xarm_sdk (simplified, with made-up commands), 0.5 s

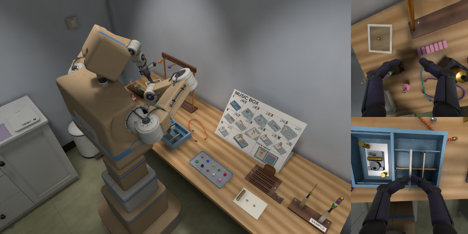R 283 -66 81, 22 -4 -97, -5 -100 3, 0, tips 0 -6 145, 0 8 146. L 481 304 152, 32 1 -95, -27 -96 -10, 44, tips 0 30 146, 0 -30 146. Base. Camera -309 -797 1069, 49 54 -69, 71 -70 -4
right.set_servo_cartesian([283.0, -66.1, 81.0, 178.3, -12.8, -2.6])
right.set_gripper_position(0)
right.move_thumb(0.0, -6.2, 145.5)
right.move_index(0.0, 8.2, 146.0)
left.set_servo_cartesian([480.6, 304.1, 152.1, -173.8, -17.7, -17.9])
left.set_gripper_position(294)
left.move_thumb(0.0, 30.0, 145.7)
left.move_index(0.0, -30.3, 146.4)
base.move(0.0, 0.0, 0.0)

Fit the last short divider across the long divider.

right.set_servo_cartesian([284.2, -68.5, 80.1, 178.4, -13.3, -2.6])
right.move_thumb(0.0, 11.8, 136.0)
right.move_index(0.0, -18.3, 130.5)
left.set_servo_cartesian([480.5, 304.0, 152.1, -173.7, -17.6, -17.9])
left.set_gripper_position(293)
left.move_thumb(0.0, 30.1, 145.7)
left.move_index(0.0, -30.0, 146.3)
base.move(0.2, -0.2, 0.0)
